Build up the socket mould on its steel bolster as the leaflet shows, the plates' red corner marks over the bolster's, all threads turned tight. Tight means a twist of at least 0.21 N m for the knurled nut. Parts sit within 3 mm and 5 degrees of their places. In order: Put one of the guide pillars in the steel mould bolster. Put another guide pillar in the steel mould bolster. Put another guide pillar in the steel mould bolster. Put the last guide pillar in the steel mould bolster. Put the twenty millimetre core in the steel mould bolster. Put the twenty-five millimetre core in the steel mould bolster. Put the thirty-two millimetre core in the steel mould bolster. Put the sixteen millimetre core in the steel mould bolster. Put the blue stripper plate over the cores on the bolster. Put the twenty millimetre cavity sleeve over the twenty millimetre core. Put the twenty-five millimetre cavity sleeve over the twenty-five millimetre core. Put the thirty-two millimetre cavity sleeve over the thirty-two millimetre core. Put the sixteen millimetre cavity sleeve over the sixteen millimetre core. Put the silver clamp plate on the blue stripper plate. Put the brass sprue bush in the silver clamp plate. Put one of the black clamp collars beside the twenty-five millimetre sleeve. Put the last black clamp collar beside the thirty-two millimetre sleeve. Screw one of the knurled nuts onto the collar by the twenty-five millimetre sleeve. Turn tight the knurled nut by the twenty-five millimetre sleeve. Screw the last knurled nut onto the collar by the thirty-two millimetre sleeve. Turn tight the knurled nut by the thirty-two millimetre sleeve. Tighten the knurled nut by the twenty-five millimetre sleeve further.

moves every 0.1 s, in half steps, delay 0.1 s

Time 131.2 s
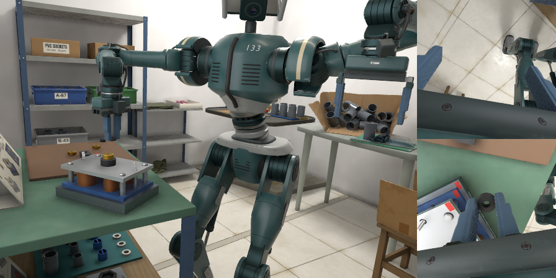C513 R430558487500600500558500582023e407496558 L587524415501600500417500555110e645467463

R555488411
R555490411
R555492411
R555494409
R553498413e543498412
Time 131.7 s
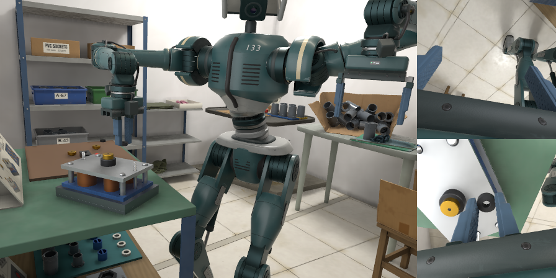C513 R444556465500600500558500582023e411496529 L587524415501600500417500555110e645467463

R548504421e544498422
R535512442e535502444
R522518465
R509516485
R500510496
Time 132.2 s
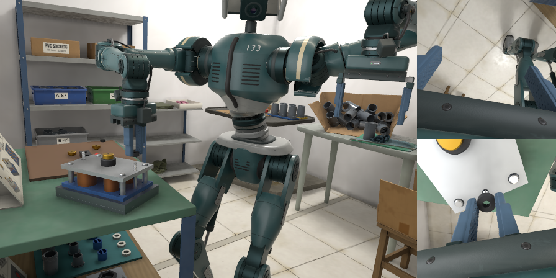C513 R457557444500600500558500582023e422496510 L587524415501600500417500555110e645467463

hold
hold
hold
R502510500
R502518500500498500500
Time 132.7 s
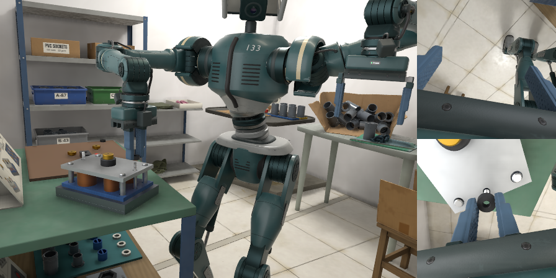C513 R457559443500600499558500582023e422497510 L587524415501600500417500555110e645467463

R502526500
R500530500
R500526500
R500518500
R500510500
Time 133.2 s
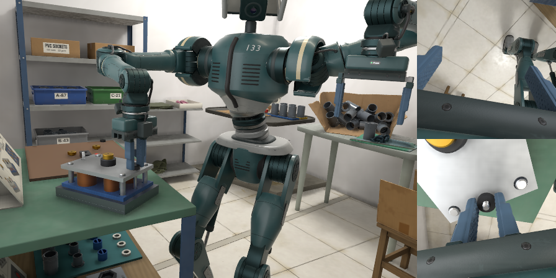C513 R457566443500600500557500582023e422500509 L587524415501600500417500555110e645467463

hold
hold
R500502500500500500510
R500502500500500500509
hold
hold
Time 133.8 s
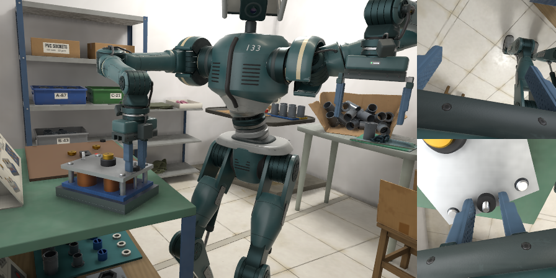C513 R457566443500600500557500582032e422501509 L587524415501600500417500555110e645467463

R500488500
R498468502
R491456519
R479460549
R464474574500500500504
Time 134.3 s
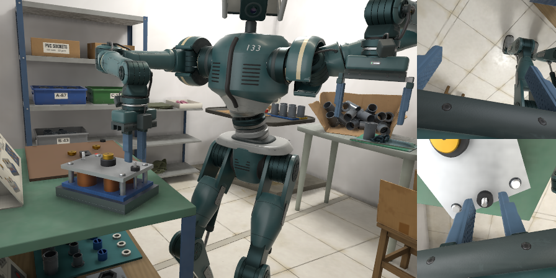C513 R456560447500600499557501582032e421498511 L587524415501600501417500555110e645467463

R457486588
R455496595
R455500597
R453504597
R453506597
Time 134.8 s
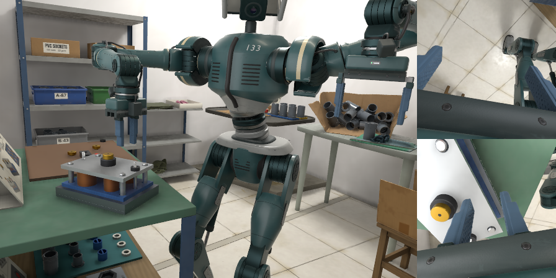C513 R444557471500600498557501582036e409496535 L587524415501600501417500555110e645467463

R453508597
R455510597
R455512597
R455512597
R455512595
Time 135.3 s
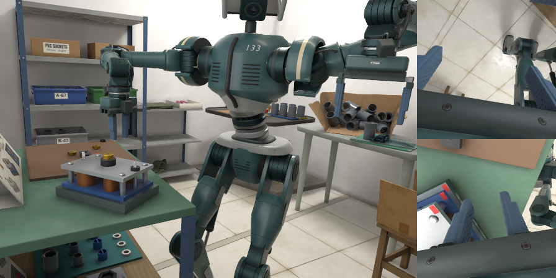C513 R431559498500600499557501582036e407497566 L587524415501600501417500555110e645467463

R455512595
R455512595
R455514595
R455516595
R455516595e560500583
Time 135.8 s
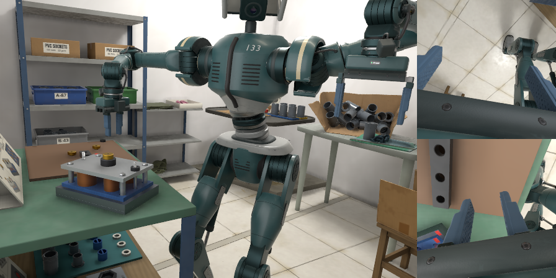C513 R419563524500600499557501582036e418497597 L587524415501600501417500555110e645467463

R455516595e564504575 Le500500500
R455516593
R453518593
R455520597
R455518595e550498537
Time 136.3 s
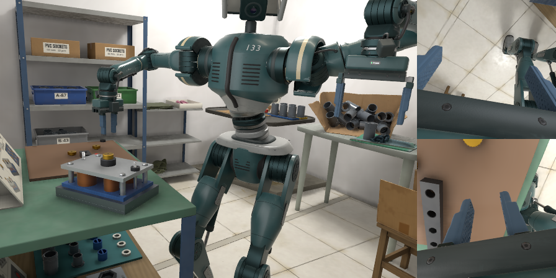C513 R407568550500600499557501582036e435496616 L587524415501600500417500555110e645467463

R455520593e544500530
R457524592e537500524
R457526594e529498516
R457526590e519502511
R458528584
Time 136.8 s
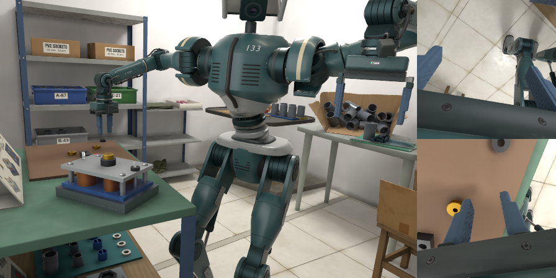C513 R394575576500600499557501582036e447495624 L587524415501600500417500555110e645467463

R467532566
R482532541
R491522519
R496510506
hold
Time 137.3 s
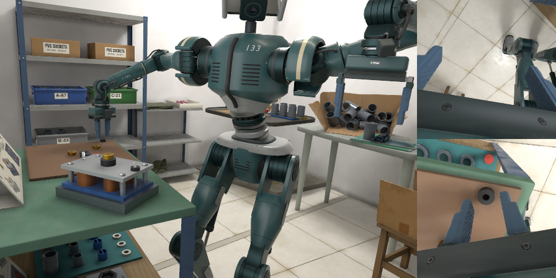C513 R388582589500600499557501582036e447496625 L587524415501600500417500555110e645467463

hold
R500500500500502500500
R500500500
R500506498
R500514498
R500520498502500500500
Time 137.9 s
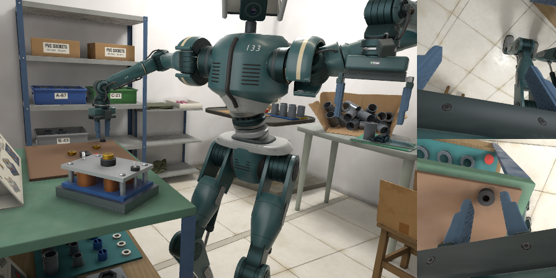C513 R388582589500600499558501582036e447496624 L587524415501600500417500555110e645467463

R500518498
R500514500500500502464
Re504506502
hold
hold
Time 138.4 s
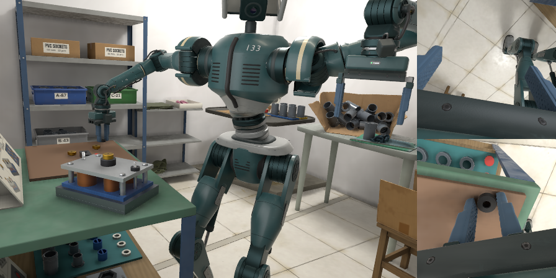C513 R388586589499600499558501582023e446497624 L587524415501600500417500555110e645467463

hold
hold
hold
R503482490
R507464476
R511458447
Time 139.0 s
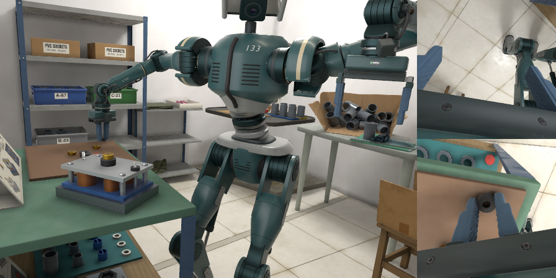C513 R389584587499600499558501582022e446497624 L587524415501600500417500555110e645467463

R516460421e483500491
R521462405e473506485
R523466401
R523470399
R523472399
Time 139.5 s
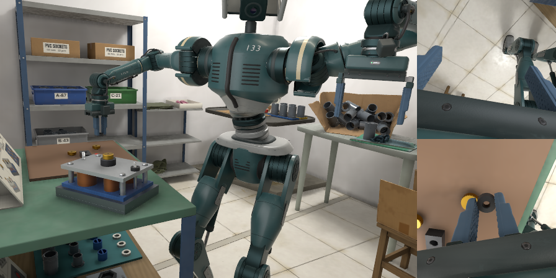C513 R394573564499600500558501582022e441496621 L587524415501600500417500555110e645467463

R523474399
R523476399
R525476399
R525476399
R523478399
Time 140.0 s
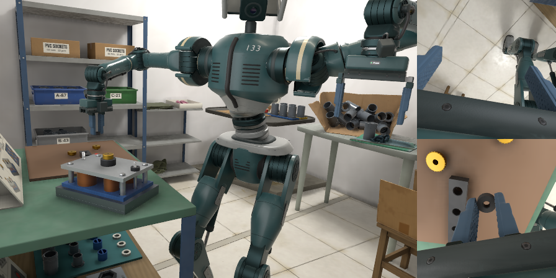C513 R400566536499600500558501582022e426497608 L587524415501600500417500555110e645467463

R523480399
R523480397
R523480397
R523480397e463492406 Le500500500
R525482399e471488401
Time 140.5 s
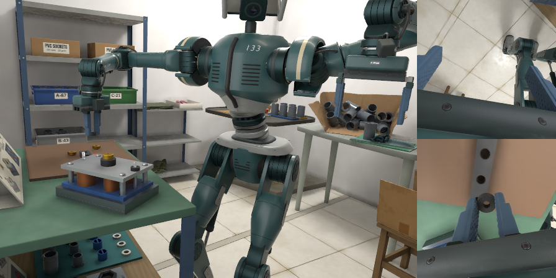C513 R407560508499600500558500582022e412497585 L587524415501600500417500555110e645467463

R525484399e479490401
R525486397
R523486397
R523490397
R523496401
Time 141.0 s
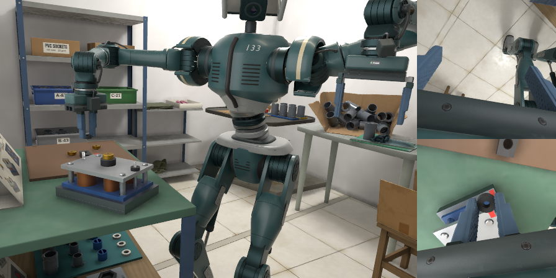C513 R413556479499600500558500582022e406495556 L587524415501600500417500555110e645467463

R523500409
R516508433
R508516460
R503516482
R502510496
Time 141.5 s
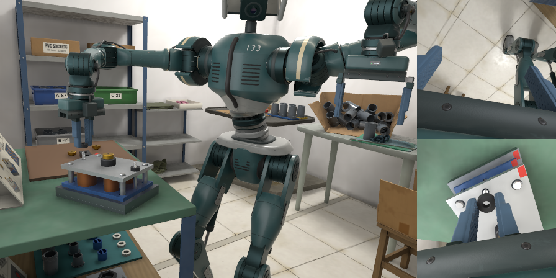C513 R417557461499600500558500582022e409496535 L587524415501600500417500555110e645467463

hold
R498502500
hold
R500500500
R500500502
R500508502
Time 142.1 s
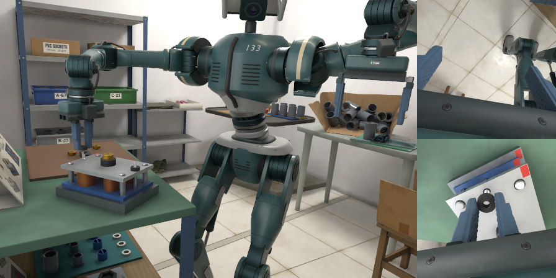C513 R417559460499600500558501582022e410497535 L587524415501600500417500555110e645467463

R500518500500498500500
R500526500
R500528500
R500524500
R502518500
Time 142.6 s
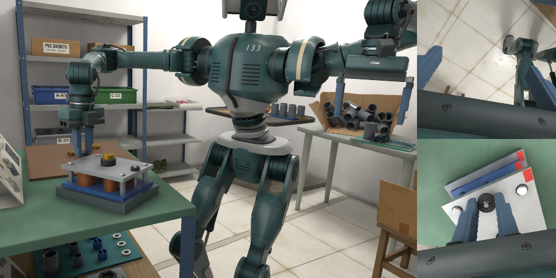C513 R417564460499600500557501582022e410499534 L587524415501600500417500555110e645467463

R502510500
hold
R500502500
hold
R500502500500500500510
hold
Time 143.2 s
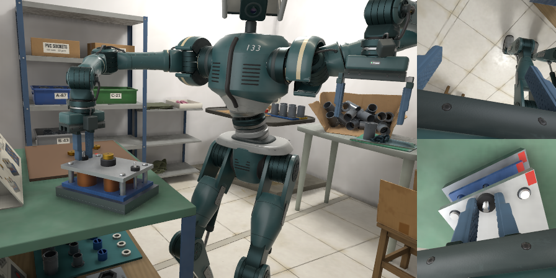C513 R417566460499600500557501582022e410500534 L587524415501600500417500555110e645467463

hold
hold
R500496502
R498476506e496482508
R495454516500500500510
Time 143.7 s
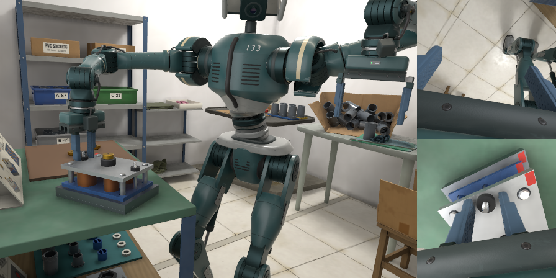C513 R418566461499600500557501582032e410500534 L587524415501600500417500555110e645467463

R486452547
R480464577
R475480593500498500500
R473492598
R473502600
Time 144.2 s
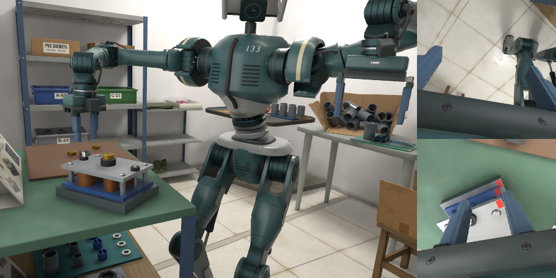C513 R413556479499600499556501583042e407495551 L587524415501600501417500555110e645468463

R473508600
R473514600500498500500
R473516598
R475518597502498498500
R475520597
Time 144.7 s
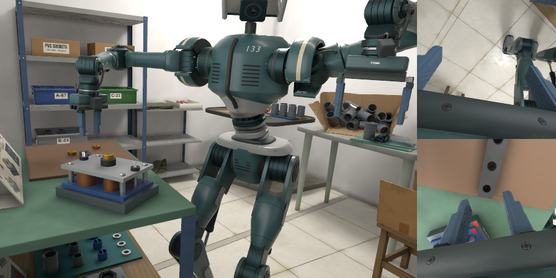C513 R405559506499600499555502583042e410497579 L587524415501600501417500555110e645468463

R473522598
R473524598
R475528595500498500500
R475530595
R475532595
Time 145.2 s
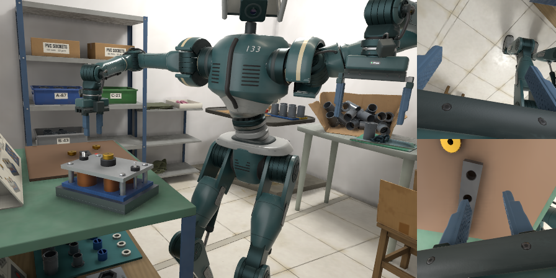C513 R399566533499600499554501584042e421497601 L587524415501600501417500555110e645468463

R475534593502498500500
R477538585e538500540 Le502500500
R480542575
R487540551500500500500
R493534528
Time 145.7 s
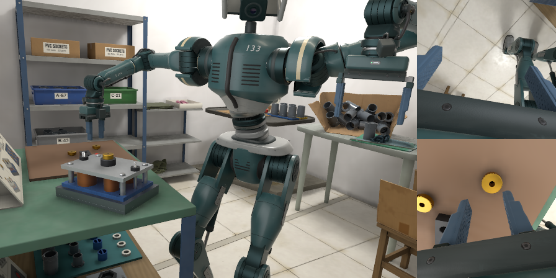C513 R392577556500600499553501585042e432497614 L587524415501600500417500555110e645468463

R497518510
hold
R500500500
hold
R500502500
R500512498
R500524498
